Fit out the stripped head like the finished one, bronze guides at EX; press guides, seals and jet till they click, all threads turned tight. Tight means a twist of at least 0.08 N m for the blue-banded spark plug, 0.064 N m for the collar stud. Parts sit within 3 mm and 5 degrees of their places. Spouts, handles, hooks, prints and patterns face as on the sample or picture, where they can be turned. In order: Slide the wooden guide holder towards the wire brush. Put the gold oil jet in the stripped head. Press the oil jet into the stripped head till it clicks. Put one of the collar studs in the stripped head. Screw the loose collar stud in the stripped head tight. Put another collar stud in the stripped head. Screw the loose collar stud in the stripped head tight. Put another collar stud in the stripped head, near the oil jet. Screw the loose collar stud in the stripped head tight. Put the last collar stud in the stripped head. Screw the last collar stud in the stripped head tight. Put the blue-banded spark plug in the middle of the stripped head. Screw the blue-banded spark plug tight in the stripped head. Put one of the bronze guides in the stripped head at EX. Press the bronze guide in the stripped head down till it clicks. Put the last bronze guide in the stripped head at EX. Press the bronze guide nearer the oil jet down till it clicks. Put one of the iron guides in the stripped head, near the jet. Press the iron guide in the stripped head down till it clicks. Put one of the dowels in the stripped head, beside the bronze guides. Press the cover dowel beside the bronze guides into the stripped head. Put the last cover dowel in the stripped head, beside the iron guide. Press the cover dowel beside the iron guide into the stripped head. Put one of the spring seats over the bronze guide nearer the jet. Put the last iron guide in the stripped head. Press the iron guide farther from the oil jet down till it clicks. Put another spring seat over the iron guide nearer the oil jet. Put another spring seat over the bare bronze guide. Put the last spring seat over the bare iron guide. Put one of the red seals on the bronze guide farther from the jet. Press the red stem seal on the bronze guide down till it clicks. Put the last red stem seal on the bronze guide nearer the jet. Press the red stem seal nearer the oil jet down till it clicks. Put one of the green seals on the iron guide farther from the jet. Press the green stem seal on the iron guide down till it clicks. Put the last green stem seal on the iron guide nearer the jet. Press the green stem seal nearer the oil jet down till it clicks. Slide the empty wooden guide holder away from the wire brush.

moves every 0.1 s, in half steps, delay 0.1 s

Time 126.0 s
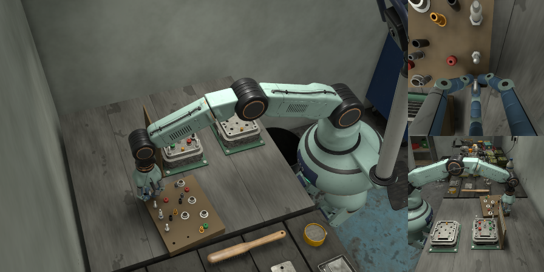C546 R454810477500600500400500506008t500487646i510506646m490506646e534726502

hold
R500498500
R500484500
R500462500500498500500
R501436503500484500500
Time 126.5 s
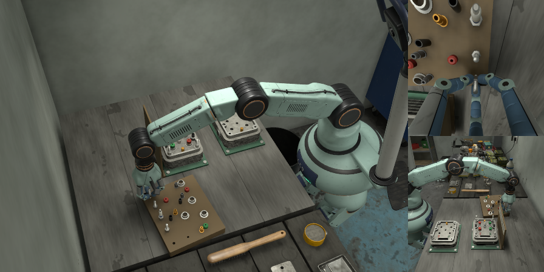C546 R454808477500600500400500506009t500487646i510506646m489506646e535725502

R505414509500470500500
R516408524498466499500
R525408540498464499500
R531410551501464498500i488493494
R535414557501464498500t500510495i487492492m512493493
